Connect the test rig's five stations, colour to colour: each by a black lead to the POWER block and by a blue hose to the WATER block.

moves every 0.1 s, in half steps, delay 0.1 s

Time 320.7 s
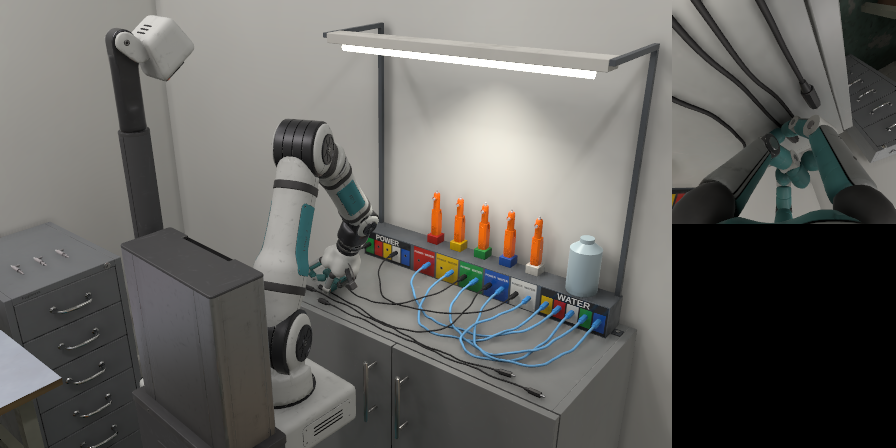C523 R486711647467591527430458557039t500528600i506500642m516522608r484522608l493499642e479588558

R510456503498534499500
R516460505498544499500
R519464508498548499500
R526474513498548499500
R536486519498548499500
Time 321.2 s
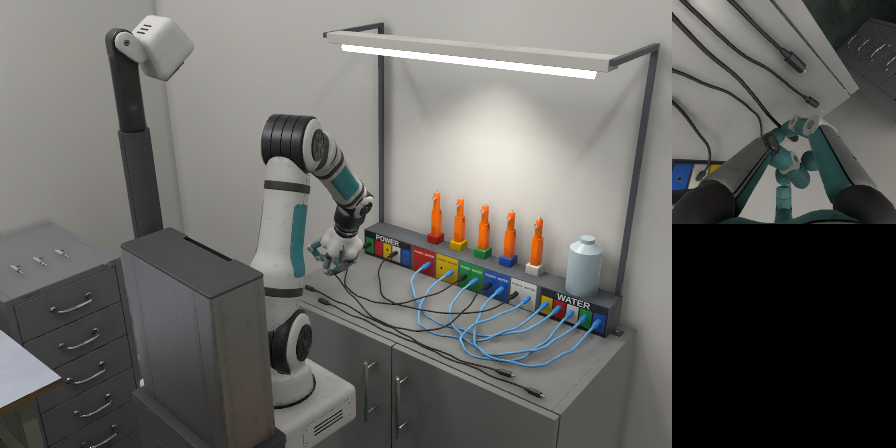C523 R490698649479591535452459578039t500528600i506499642m516522608r484522608l493499642e475584548

R544494525498548499500
R550498527497548500500
R553500530497548500500
R553502530498548499500
R550502530498548499500
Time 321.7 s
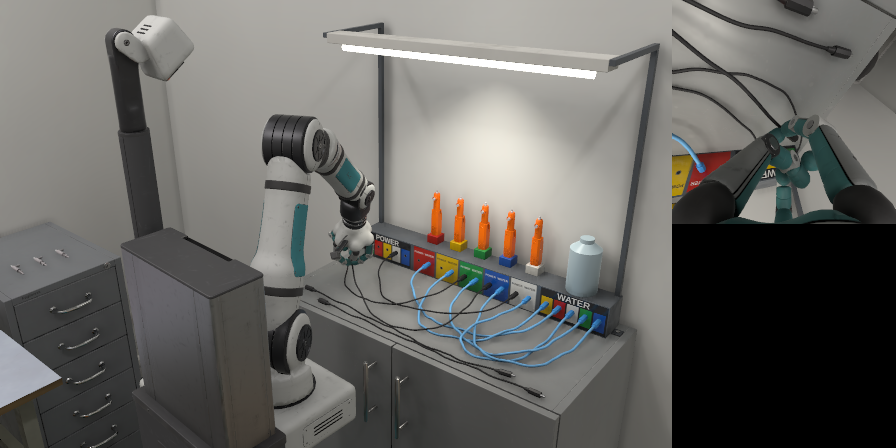C523 R504696657498592538496462592039t500528600i506499642m516522608r484522608l493499642e477585552

R550500530497548500500
R551500529497548500500
R551500529497548500500
R550502530497550500500
R552504531497548500500
